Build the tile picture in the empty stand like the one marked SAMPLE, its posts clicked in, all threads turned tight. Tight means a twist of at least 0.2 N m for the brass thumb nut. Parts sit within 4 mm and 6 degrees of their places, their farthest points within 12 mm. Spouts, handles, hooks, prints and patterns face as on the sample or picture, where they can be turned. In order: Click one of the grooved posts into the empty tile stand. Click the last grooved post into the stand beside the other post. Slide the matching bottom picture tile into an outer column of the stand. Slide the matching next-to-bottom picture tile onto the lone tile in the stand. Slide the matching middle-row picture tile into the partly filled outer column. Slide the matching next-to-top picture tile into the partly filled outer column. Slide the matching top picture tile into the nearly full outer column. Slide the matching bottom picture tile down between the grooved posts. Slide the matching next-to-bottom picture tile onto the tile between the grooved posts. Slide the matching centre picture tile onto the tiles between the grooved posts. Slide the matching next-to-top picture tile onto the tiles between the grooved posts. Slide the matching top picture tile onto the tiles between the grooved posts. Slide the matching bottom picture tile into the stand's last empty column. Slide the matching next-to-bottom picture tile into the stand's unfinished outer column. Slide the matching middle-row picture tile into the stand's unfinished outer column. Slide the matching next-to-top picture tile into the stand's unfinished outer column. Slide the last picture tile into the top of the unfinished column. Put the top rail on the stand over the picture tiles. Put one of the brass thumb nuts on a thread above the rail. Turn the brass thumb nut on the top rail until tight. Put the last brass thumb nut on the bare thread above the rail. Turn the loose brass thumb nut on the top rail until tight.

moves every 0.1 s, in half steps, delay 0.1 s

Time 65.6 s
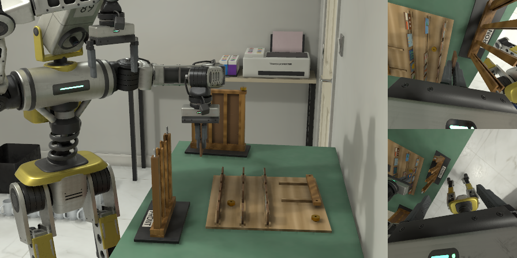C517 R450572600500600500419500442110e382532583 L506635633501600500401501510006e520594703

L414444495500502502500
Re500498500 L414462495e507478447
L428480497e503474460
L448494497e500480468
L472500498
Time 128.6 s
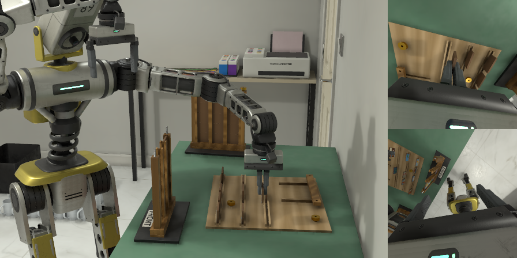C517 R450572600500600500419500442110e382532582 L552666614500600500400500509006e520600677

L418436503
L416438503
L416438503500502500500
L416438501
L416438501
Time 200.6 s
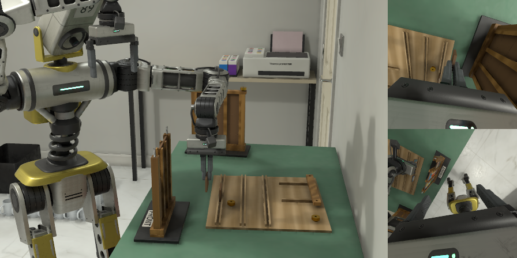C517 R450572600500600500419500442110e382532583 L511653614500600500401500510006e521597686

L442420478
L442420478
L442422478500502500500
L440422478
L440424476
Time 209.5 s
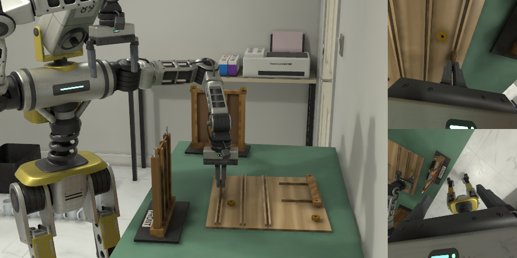C517 R450572600500600500419500442110e382532583 L524679655500600500400500509006e513595721

L476414473
L461420456
L455426447
L452428445e523490452
L452426445500502500500e525486444
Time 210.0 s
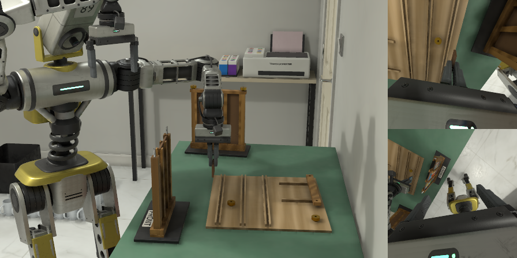C517 R450572600500600500419500442110e382532583 L518658648500600500400500509006e514593718

L452426445e524486438
L452428445e520488433
L452428445e518482429
L451428447e513478423
L450428445e509472421
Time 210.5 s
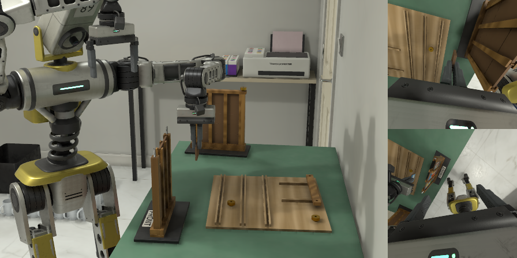C517 R450572600500600500419500442110e382532583 L504635631501600500401501510006e520589701

L452428445e503466418
L452430443
L446442437
L440460432e484462413
L442490432e479462421
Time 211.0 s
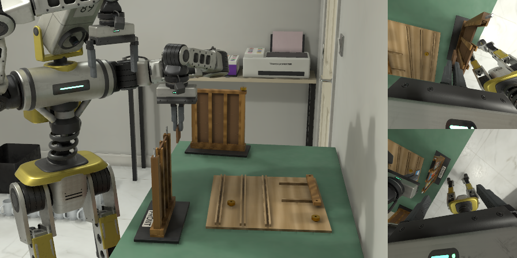C517 R450572600500600500419500442110e382532583 L492618618501600500401501510006e520580678

L448514439500502500500e478478429
L461522454
L474522470
L487514485
hold
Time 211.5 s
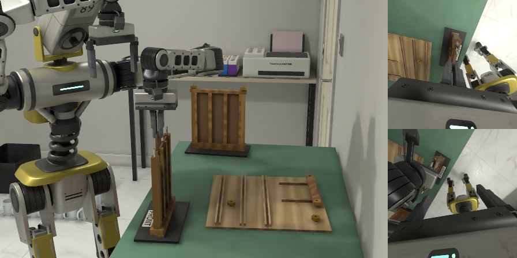C517 R450572600500600500419500442110e382532583 L478618602501600500401501511006e515576661

hold
hold
hold
L502510500500500500508
L502520500
L502524500500500502500
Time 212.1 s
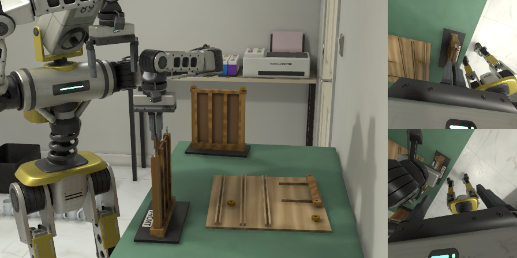C517 R450572600500600500419500442110e382532583 L477620601501600500401501511006e515576661

L500526498
L500536500
L500546500
L500540500
L500526500
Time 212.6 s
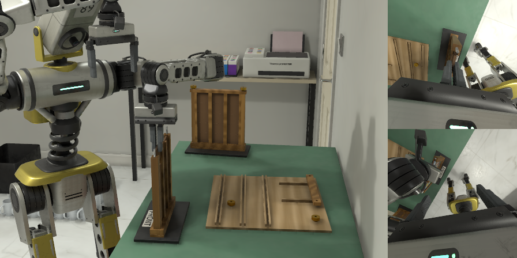C517 R450572600500600500419500442110e382532583 L477629601500600500401500511006e516581661

L500512500
hold
L500502500
L500502500500500500500
hold
L500502500500500500513
hold
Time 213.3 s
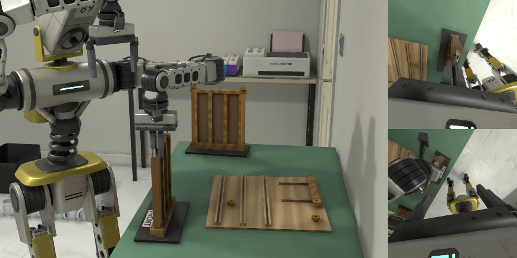C517 R450572600500600500419500442110e382532583 L477632601500600500401500511006e517583661

hold
hold
L500490500
L502470500
L513458511500498498520
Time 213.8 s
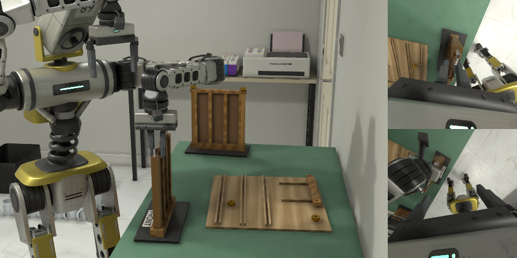C517 R450572600500600500419500442110e382532583 L477631601500600500401500511019e517582661

L540468536
L566482558500496498500
L581494571500494498500
L583500573500494496500
L583504573500494496500e506508600
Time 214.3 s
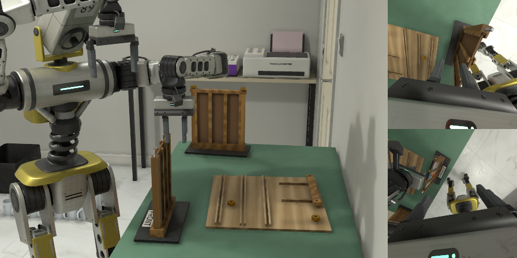C517 R451572600500600500419500442110e382532583 L492625614502600499400502507039e520581676

L583508573502494496500e500510598
L583512573502494496500e494514591
L583516573502494496500
L583518573500496496500
L583518571500496496500
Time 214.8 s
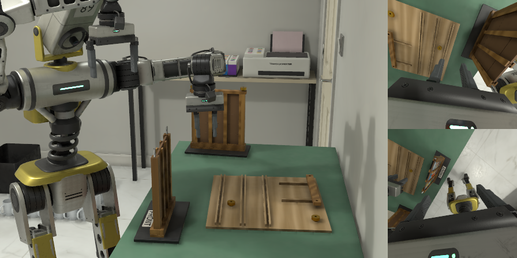C517 R450572600500600500419500442110e382532583 L513628632505600500400505502039e520585702

L583518571502494496500
L583518571502494496500
L583518573502494496500
L583518573500494496500
L583518571500494496500
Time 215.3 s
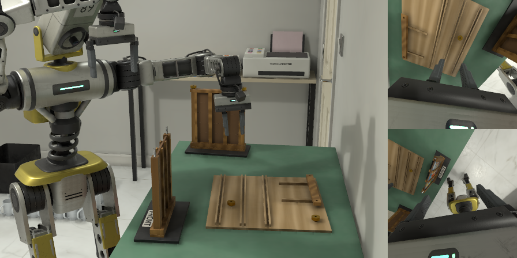C517 R450572600500600500419500442110e382532583 L537633654508600501400508497039e513589720

L581520571502494496500
L583520571502494494500
L583518573500494494500
L583518573500494496500
L581518571500494496500
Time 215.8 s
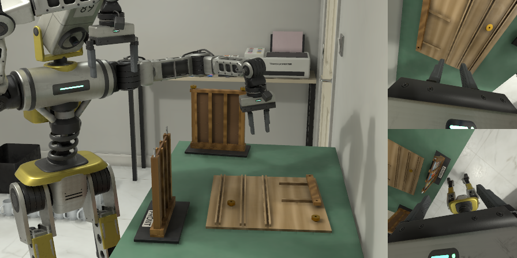C517 R450572600500600500419500442110e382532583 L558638671512599501401512492039e509590728

L581518571502494496500
L583518573502496496500
L583518571500496494500
L581518569500494494500
L578516565502494496500
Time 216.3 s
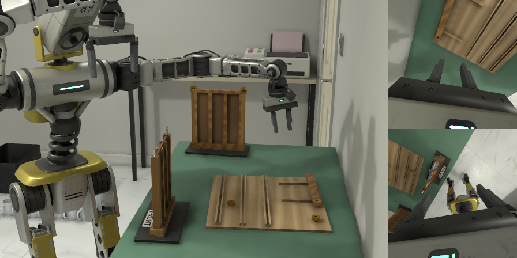C517 R450572600500600500419500442110e382532583 L582644694515599502402515486039e510590727

L568514556502496496500
Re498500500 L551512541500496496500e521496459
L534508524
L517500509
hold
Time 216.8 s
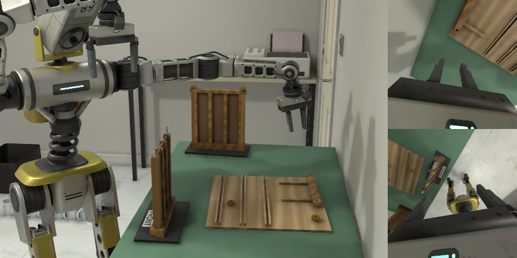C517 R450572600500600500419500442110e382532583 L596647705517599503403517483039e515590716

hold
B500500497
B500500485
B500500468
L502498494 B500500451
R498500496 L500498494 B500500441
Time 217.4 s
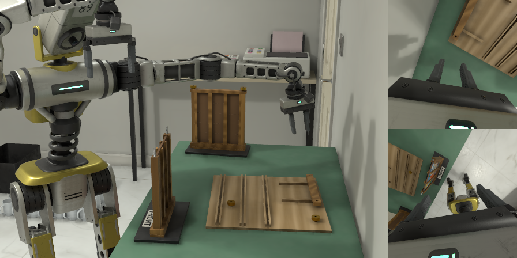C517 R447572597500600500416500445110e378532583 L598647697517598502402517488039e518590710

L500500496 B500500439
L500500500 B500500445
B500500457
B500500473
R502500502 L500500504
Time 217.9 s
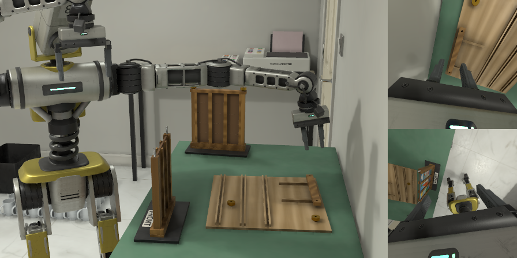C517 R432572587500600500407500464110e361532588 L600647653517598499402517508039e525590683

L500500506
hold
L500500500
L500500498
R500500500
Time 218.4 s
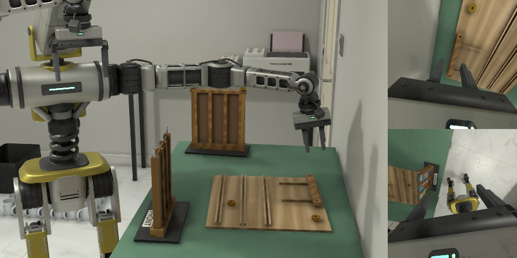C517 R431572587500600500406500465110e360532589 L600647650517598498402517510039e525590681

hold
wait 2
R500502500 L500502500
R500512500e500512500 L500512500e500512500
R500526500e500528500 L500526500e500526500
R500540500e500540500 L500540500e500540500
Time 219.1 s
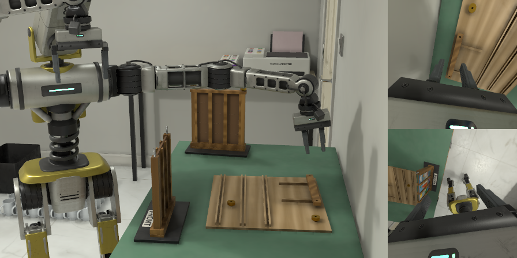C517 R431574587500600500406500465110e360533589 L600648650517598498402517510039e525591681

R500550500e498544498 L500550500e500544500
R500552500e498544496 L500552500e500546500
R500544500e500542498 L500544500e500542500
R500542500e500542500 L500542500e500540500
R500540500e500542500 L500540500e500542500
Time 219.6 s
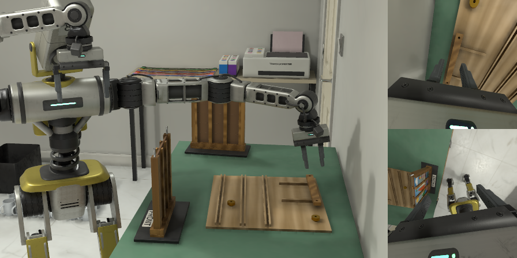C517 R431587587500600500406500465110e360544588 L600662650517598498402517510039e525603681

R500540500e500540500 L500540500e500542500
R500538500e500540500 L500538500e500540500
R500540500e500540500 L500540500e500540500
R500536500e500540502 L500538500e500540500
R500528500e502538506 L500528500e500538500
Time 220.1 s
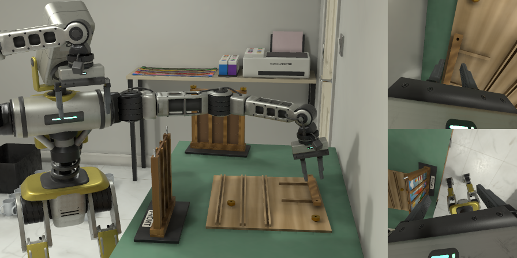C517 R431597587500600500406500465110e360556588 L600671650517598498402517510039e525614681

R500514500e502522504 L500512500e500522500
hold
hold
hold
hold
L502504502
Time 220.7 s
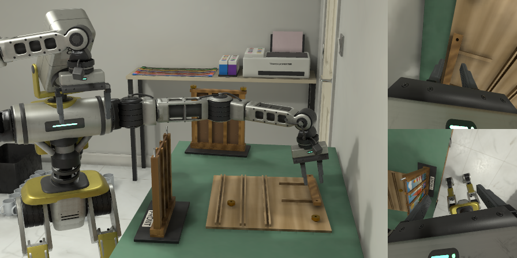C517 R431601587500600500406500465110e360560589 L600675650517598498402517510039e525619681

L502508506
hold
hold
hold
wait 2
L502514500
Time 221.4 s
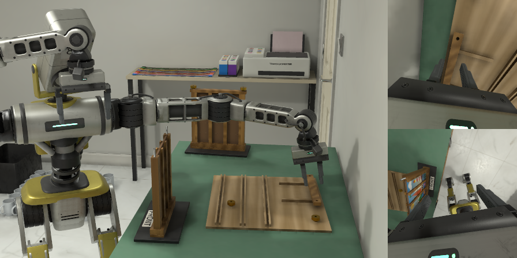C517 R431601587500600500406500465110e360560589 L600676651517598498402517510039e525619681

L504530500
L504538500
L506538500
L504534500
L504528500
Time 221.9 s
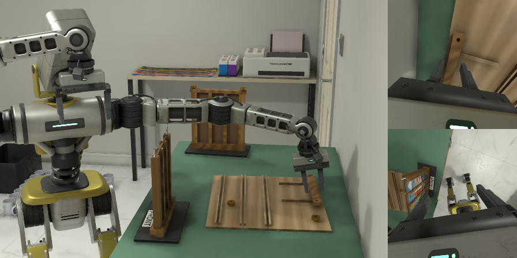C517 R431601587500600500406500465110e360560589 L601683651517598498402517510039e525621678

L504516502
hold
hold
L500498500500498500462
hold
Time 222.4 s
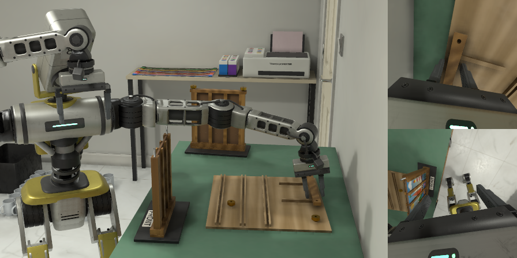C517 R431601587500600500406500465110e360560589 L602687651517598498402517510039e525623676

hold
hold
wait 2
L500478500
L498452498
L490428497
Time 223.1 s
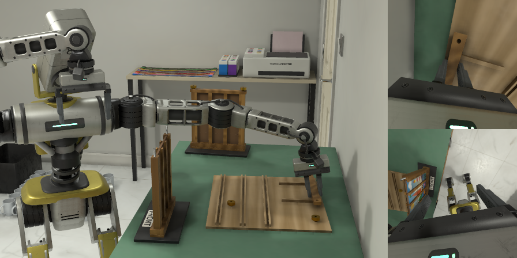C517 R431601587500600500406500465110e360560589 L602685651517598498402517509025e525622677

L477418491
L453430483
L430450472
L416460467500502502500
L408462464
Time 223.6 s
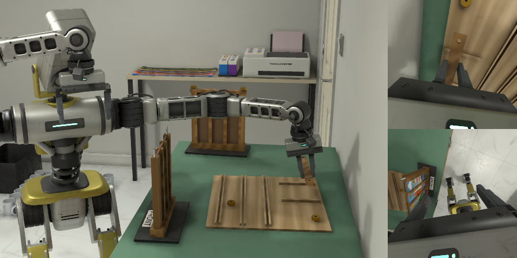C517 R431601587500600500406500465110e360560589 L592667647518598498402518509025e523618689

L403460462
L402460464
L401462462
L403462460
L403460462
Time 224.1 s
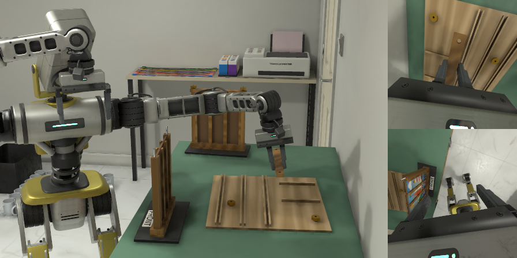C517 R431601587500600500406500465110e360560589 L569657639518598498402518509025e521619698

L401460462
L401460460500502502500
L401462460
L403462460
L403460460
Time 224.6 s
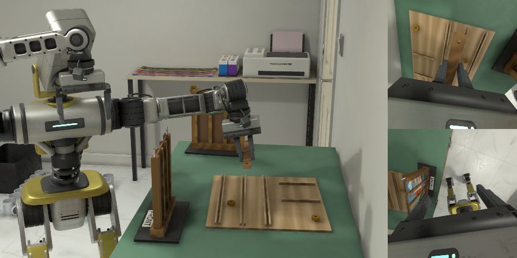C517 R431601587500600500406500465110e360560589 L541645627518598498402518510025e522617695

Re500500502 L403460462e513478447
L403462462e508466443
L405460462e504452444
L405462462e500446440
L403460462e496446432
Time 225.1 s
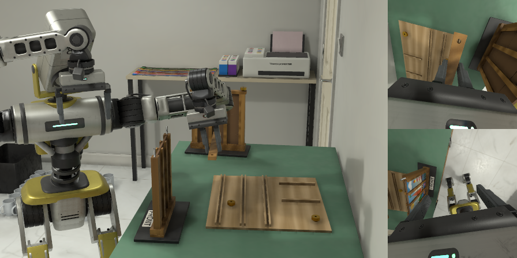C517 R431601587500600500406500465110e360560589 L518635618518598498402518510025e524610681

L403460462500502500500e488438431
L408462464e478426439
L412464467e469418450
L428470472500500502500e466426464
L447478479e470444476
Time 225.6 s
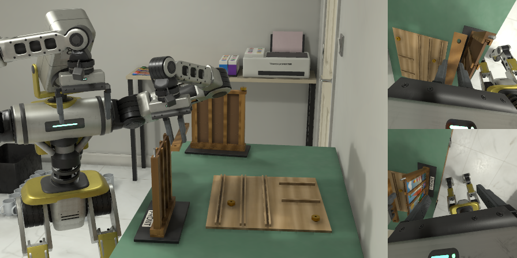C517 R431601587500600500406500465110e360560589 L490623607518598498402518511025e520591665

L469486488e481466487
hold
hold
hold
hold
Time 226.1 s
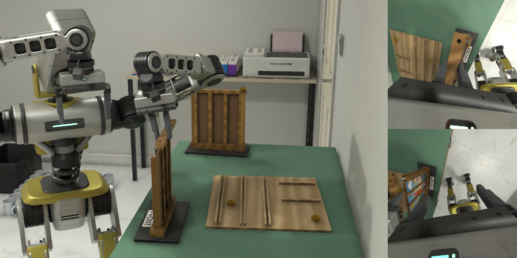C517 R431601587500600500406500465110e360560589 L482620605517598498402517511025e515583661

L498500500
L484500501
L472502502500502502500
L478508501
L492512501
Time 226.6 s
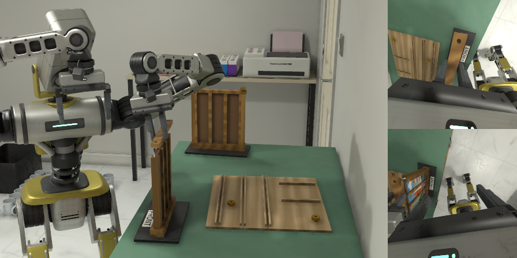C517 R431601587500600500406500465110e360560589 L478621605517599497402517512025e515582660

L500514500
L500514500
hold
L500502500
hold
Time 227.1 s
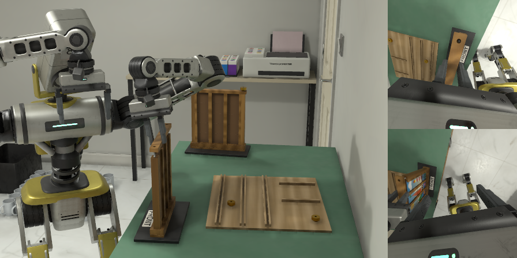C517 R431601587500600500406500465110e360560589 L478624605516599498402517512025e515583660

hold
L500510500
L500520500
L500522500
L500520500
L500512500
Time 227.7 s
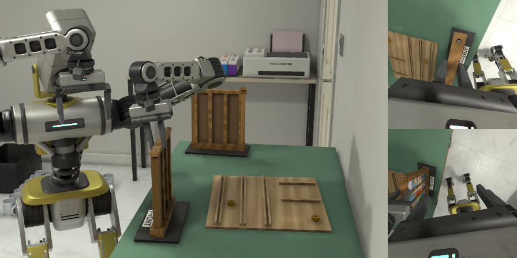C517 R431601587500600500406500465110e360560589 L478627605516599497402517512025e516584660

hold
hold
L500502500500500500514
hold
hold
hold
